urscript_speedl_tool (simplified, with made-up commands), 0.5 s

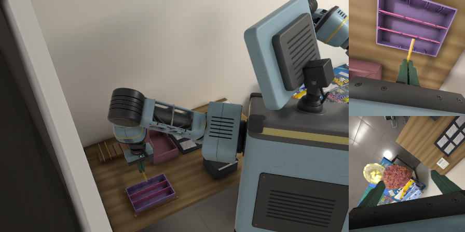R 465 618 1099, 0 100 0, -97 0 24, 110. L -194 981 840, 0 100 0, -90 0 -44, 1. Base. Camera 1075, -3 63 77, 100 5 0

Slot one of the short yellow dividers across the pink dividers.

right: speedl(in_tool([0.000, 0.000, 0.000, 0.00, 0.00, 0.00]), a=5)
right: rq_move(0)
left: speedl(in_tool([0.142, -0.048, 0.043, 0.00, 0.00, 0.00]), a=5)
left: rq_move(254)
set_base([0.000, 0.000, 0.000])
